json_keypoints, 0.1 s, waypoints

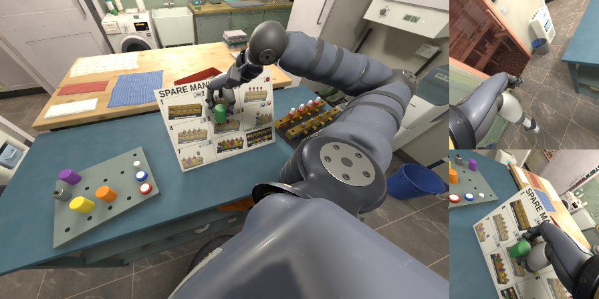R 386 -324 222, 0 0 -100, 98 22 0, 29, tips 15 25 124, 24 70 125, 5 69 125, -10 43 56, -22 42 51. L 297 558 239, 0 0 -100, -88 -48 0, 96, tips 15 12 123, 21 -106 124, 4 -106 125, -12 -107 122, -28 -104 102. Base. Head -45 52. Camera 103 -53 526, 43 -43 -79, -71 -70 0
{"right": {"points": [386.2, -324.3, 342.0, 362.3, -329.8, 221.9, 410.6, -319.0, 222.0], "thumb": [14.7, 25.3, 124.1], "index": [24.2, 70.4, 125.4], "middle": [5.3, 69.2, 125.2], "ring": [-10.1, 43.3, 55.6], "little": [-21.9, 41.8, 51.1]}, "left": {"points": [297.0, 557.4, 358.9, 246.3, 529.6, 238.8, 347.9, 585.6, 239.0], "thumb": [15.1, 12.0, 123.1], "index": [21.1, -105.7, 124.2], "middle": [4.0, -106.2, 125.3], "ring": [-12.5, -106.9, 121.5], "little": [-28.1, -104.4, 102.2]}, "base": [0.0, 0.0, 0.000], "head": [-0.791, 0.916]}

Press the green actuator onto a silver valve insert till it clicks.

{"right": {"points": [361.1, -372.5, 337.3, 343.9, -375.9, 217.3, 378.3, -368.9, 217.3], "thumb": [19.2, 65.0, 106.2], "index": [21.2, 49.0, 118.5], "middle": [5.2, 49.2, 117.1], "ring": [-10.4, 42.8, 55.7], "little": [-21.3, 41.1, 51.5]}, "left": {"points": [296.9, 557.7, 358.9, 245.9, 530.3, 238.8, 347.9, 585.5, 239.0]}, "base": [-0.1, 0.0, 0.000], "head": [-0.787, 0.915]}
